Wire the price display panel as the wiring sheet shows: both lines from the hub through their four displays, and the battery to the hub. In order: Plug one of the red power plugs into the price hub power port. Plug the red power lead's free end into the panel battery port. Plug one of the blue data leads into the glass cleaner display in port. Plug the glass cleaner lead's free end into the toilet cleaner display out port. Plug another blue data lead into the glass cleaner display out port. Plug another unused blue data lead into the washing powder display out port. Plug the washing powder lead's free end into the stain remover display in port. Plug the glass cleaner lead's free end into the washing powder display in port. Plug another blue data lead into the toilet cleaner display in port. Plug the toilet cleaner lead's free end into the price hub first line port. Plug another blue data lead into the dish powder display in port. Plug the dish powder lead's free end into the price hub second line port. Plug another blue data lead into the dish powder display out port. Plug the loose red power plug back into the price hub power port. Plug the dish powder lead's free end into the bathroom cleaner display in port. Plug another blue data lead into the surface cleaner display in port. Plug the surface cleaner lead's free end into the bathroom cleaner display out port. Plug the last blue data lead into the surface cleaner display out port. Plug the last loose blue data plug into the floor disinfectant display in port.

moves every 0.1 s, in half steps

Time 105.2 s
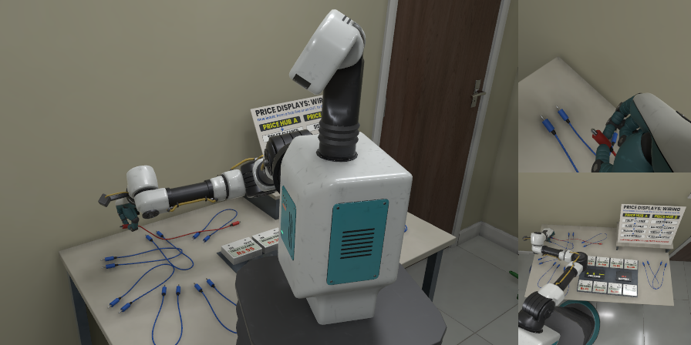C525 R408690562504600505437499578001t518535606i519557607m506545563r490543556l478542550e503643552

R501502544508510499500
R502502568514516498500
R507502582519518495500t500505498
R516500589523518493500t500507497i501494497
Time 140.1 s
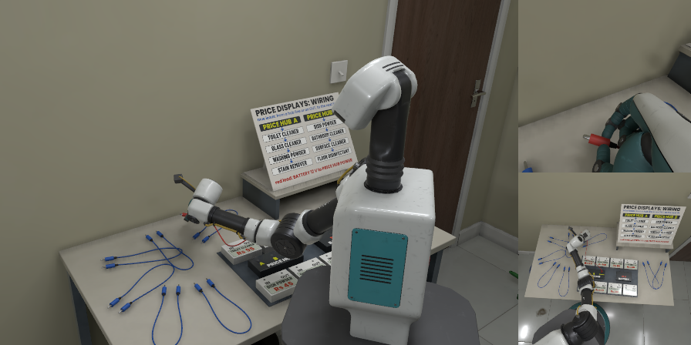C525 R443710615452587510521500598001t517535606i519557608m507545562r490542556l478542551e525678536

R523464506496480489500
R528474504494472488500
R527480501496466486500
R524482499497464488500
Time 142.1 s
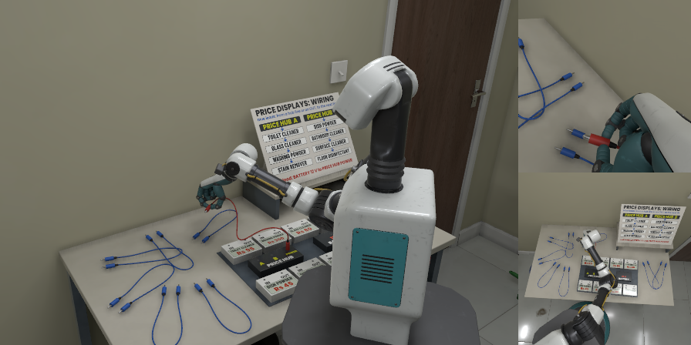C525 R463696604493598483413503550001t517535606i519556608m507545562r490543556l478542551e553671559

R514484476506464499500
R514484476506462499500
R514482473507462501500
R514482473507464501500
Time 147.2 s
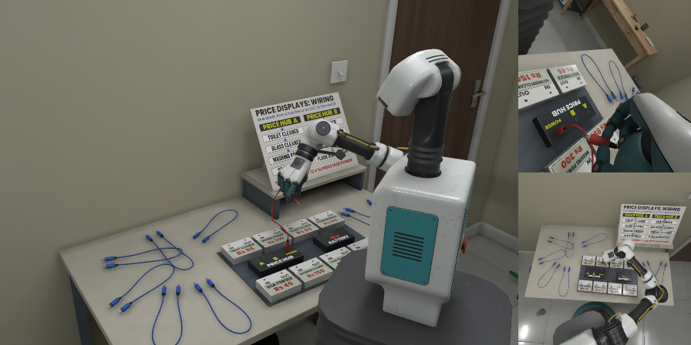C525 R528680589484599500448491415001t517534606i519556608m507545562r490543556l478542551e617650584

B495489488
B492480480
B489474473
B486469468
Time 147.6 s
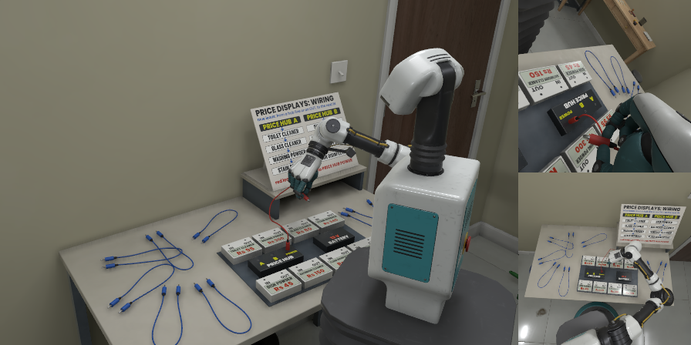C525 R539680597484599501444492418001t517534606i519556608m507545562r490543556l478542551e630649587

B485467466
B486469468
B489474472
B491480478
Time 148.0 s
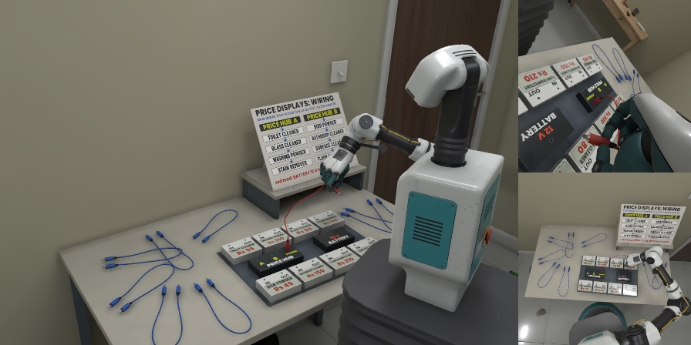C525 R562680608484599502437491423001t517534606i519556608m507545562r490543556l478542551e652649591

B495487486
hold
hold
hold
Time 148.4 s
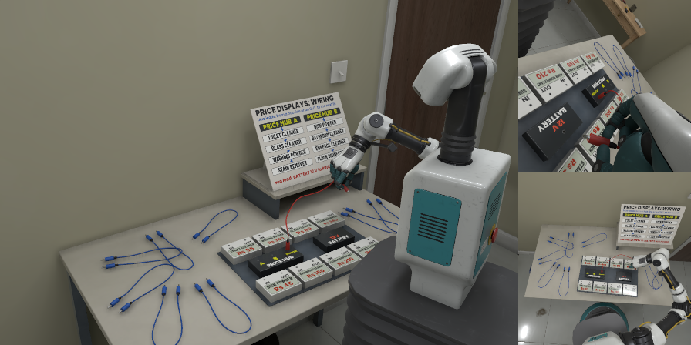C525 R570680611484599503434492425001t517534606i519556608m507545562r490543556l478542551e657650591

hold
hold
hold
hold
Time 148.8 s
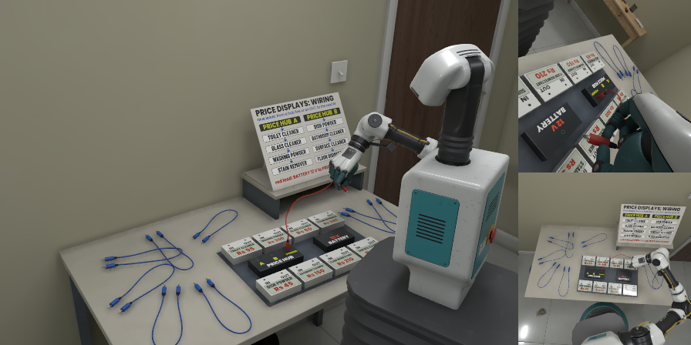C525 R570680611484599503434492425001t517534606i519556608m507545562r490543556l478542551e657649591

hold
hold
R498502496502494504500
R497510495503486510500
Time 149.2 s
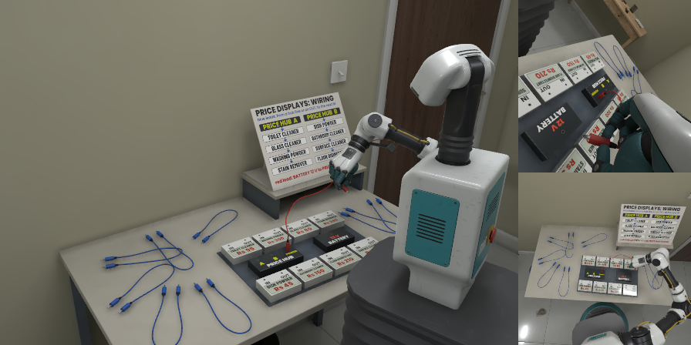C525 R569680611483599503436491424001t517534606i519556608m507545562r490543556l478542551e657649591

R496516492502478514500
R496520489504474518500
R494518488505472519500
R493518487505472522500
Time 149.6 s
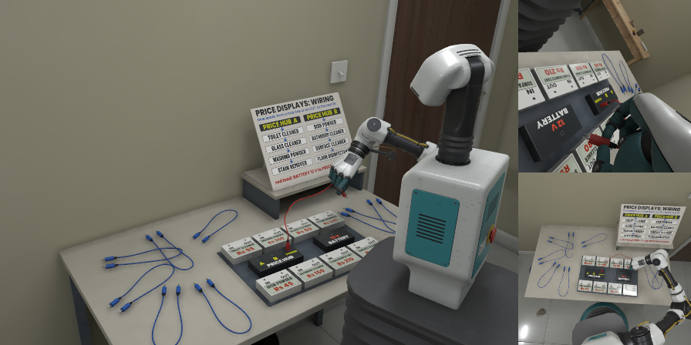C525 R568685610471596501451486414001t517534606i519556608m507545562r490543556l478542551e657652590

R493516487504472524500
R492516484504474524500
R492514484504476524500
R492512484504476524500
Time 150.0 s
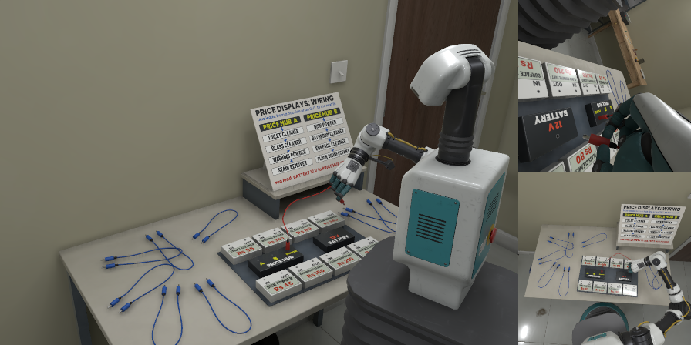C525 R566688607455589497472483406001t517534606i519556608m507545562r490543556l478542551e656655589

R491510485506476525500
R491512485505478527500
R492512484505478527500
R492512484505478527500
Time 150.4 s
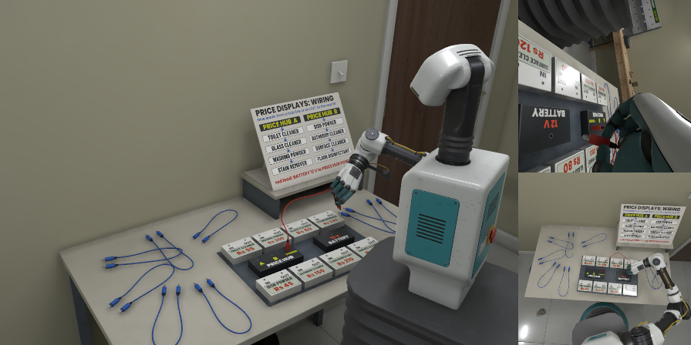C525 R564691604440579491491482402001t517534606i519556608m507545562r490543556l478542551e656658587

R492510484505480529500
R490510484505482529500
R491512485505482529500
R492514484506484531500
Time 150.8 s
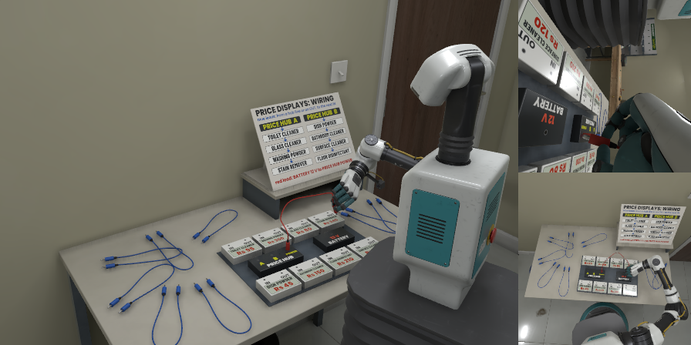C525 R561693601426565484508486401001t517534606i519556608m507545562r490543556l478542551e655662585

R494518485505486529500
R494524488505488527500
R493530489504490521500
R495534493503494515500
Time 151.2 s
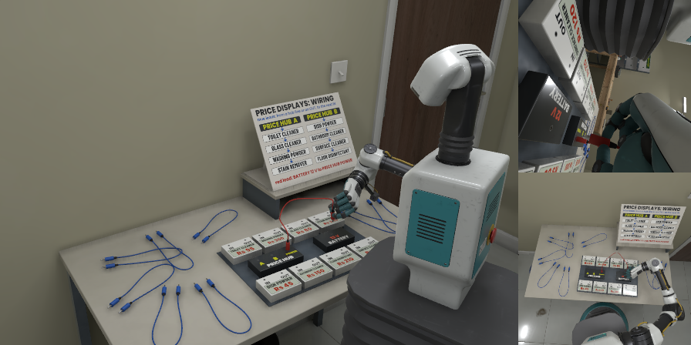C525 R560698598416550479519491402001t517534606i519556608m507545562r490543556l478542551e653666583

R497522495502496507500
hold
hold
hold
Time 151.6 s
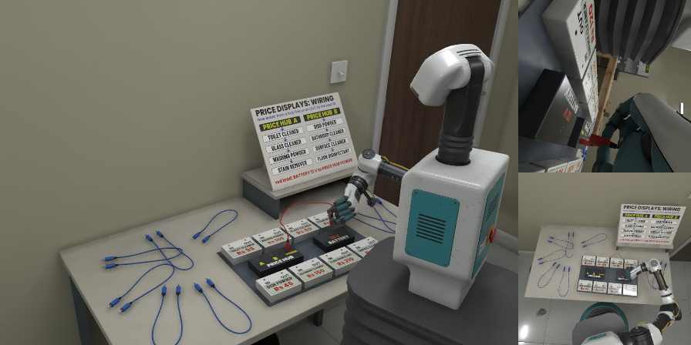C525 R559701598415548478521493403001t517534606i519556608m507545562r490543556l478542551e652669581

hold
hold
hold
R501506498503500502500
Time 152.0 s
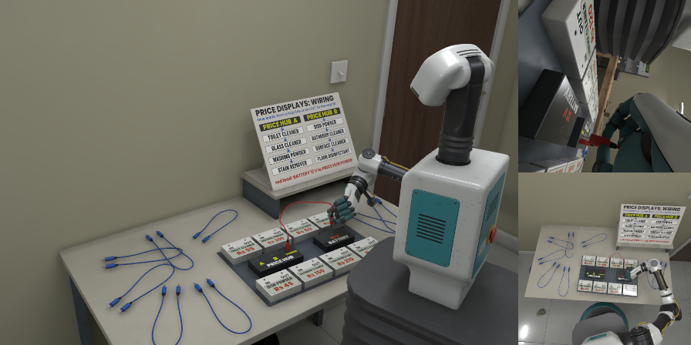C525 R559701598415548478521493403001t517534606i519556608m507545562r490543556l478542551e652669581

R504514498506500502500
R504520498
R502520497503500500500
R500520497
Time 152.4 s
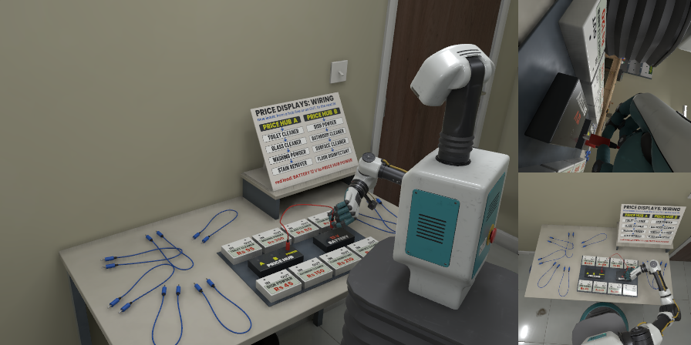C525 R560705598415548479521496402001t517534606i519556608m507545562r490543556l478542551e652670580

R500514497
R500508497
R500506497
R500506497
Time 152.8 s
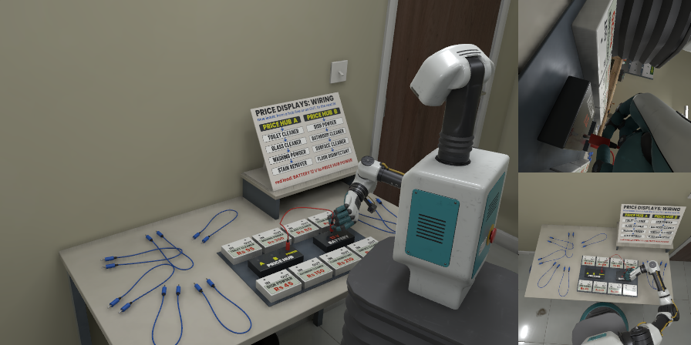C525 R560708598415548479521496402001t517534606i519556608m507545562r490543556l478542551e651672579

R500504497
R500502497
Rt500506498
Rt500507497i501492496
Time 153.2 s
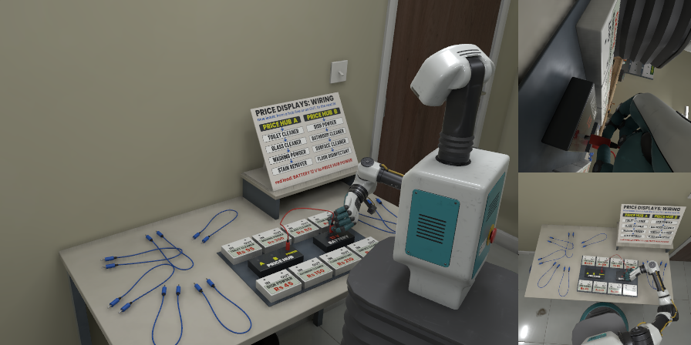C525 R560709598415548479521496402001t517535606i519556608m507545562r490543556l478542551e651672579

Rt501508496i502491495
Rt501509495i502490494
Rt502516491i503485490m500500501r500500501l500499501
R500500500500500497500t504524485i505478483
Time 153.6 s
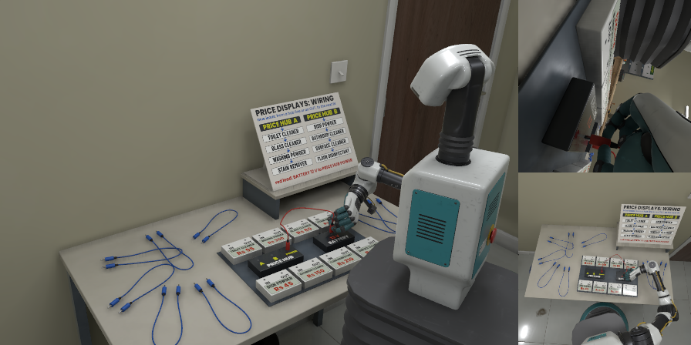C525 R560709598415548479521496402001t516535606i519556608m507545563r490543556l478542551e651672579

R500502500498500496500t505525483i506477482
R500504500497500495500t505526483i506476481r499500499
R500506500497500495500
R502510501495500496500t505525482m500500499
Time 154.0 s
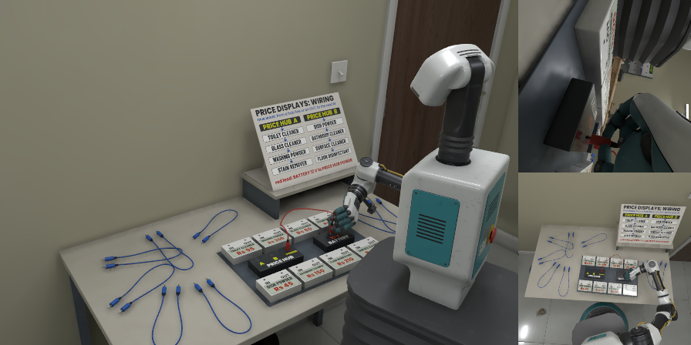C525 R560710598416550478521494403000t516536606i518556608m507545563r490543556l478541551e649673579

R502512501l501501499
R502516501
R502520501
R502522501
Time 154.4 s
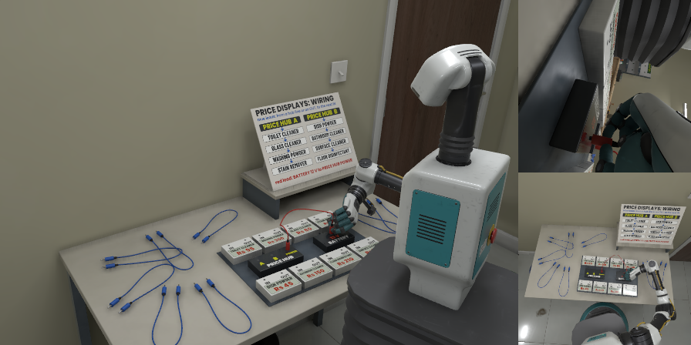C525 R560711598416550478522492403000t515537606i518557608m507545562r489543556l478542551e648674578

R502520501
Rt506525482i506474480
R503512500
R501506498
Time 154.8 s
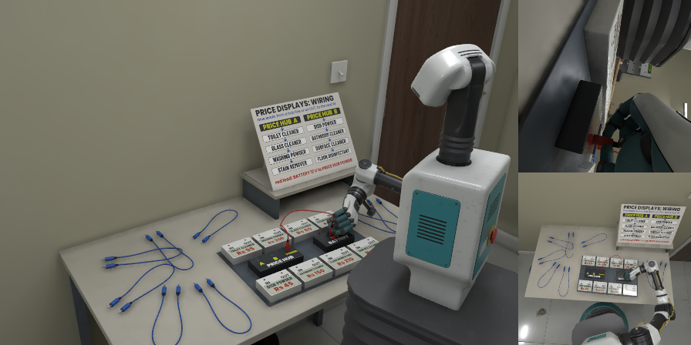C525 R560712598416550477522492403000t513537605i518557609m507545562r489543556l478542551e647675578

R501502496
R499498494
R499496494
hold
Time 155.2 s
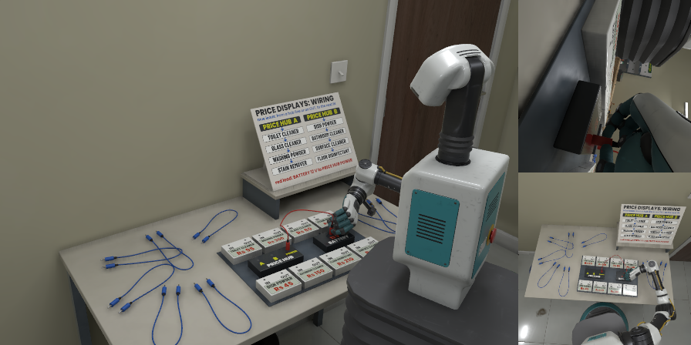C525 R560712598417550478521492403000t514537606i519557609m507545562r489543556l478542551e648674578

hold
R500498497
R501496498t507525482l500500501
Rt506519488i504481486m500499503r500500502l500499501
Rt504506497i501495495m500498507r500499504l501498506
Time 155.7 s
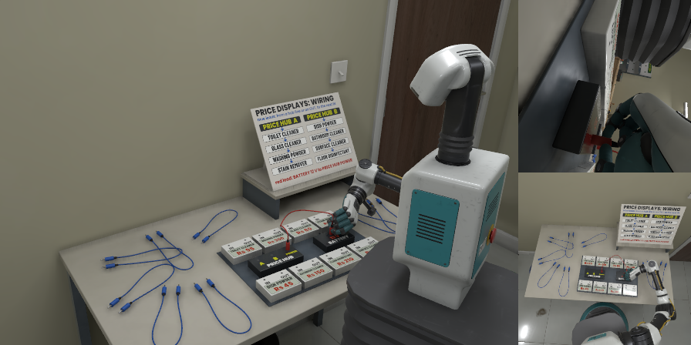C525 R560711598416550477521492403000t515536606i519557609m507544564r489543557l478541552e648674578

Rt503495501i499506499m499501508r501497507l501498504
Rt503493501i499508499m499500509r501498507l501498506
Rt502492501i499508500m500500502r500499505
Rt500496500i499503500m500500502r500500502l500500503
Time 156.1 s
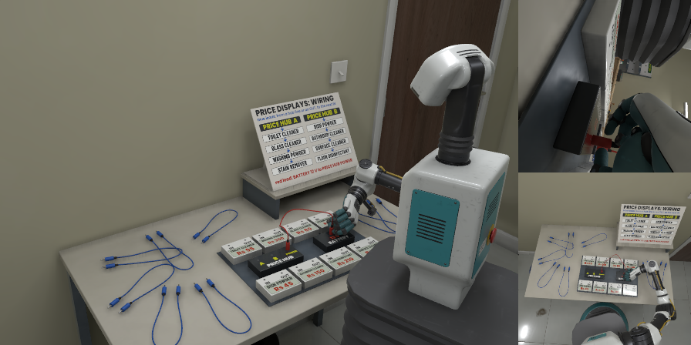C525 R561712598416550478521492403011t518529607i518565608m506544572r490540565l479539558e648674578

Rm500500502r500500502
Rt500501499i500499500m500500502l500500501
R507492501t500501500
R515486504
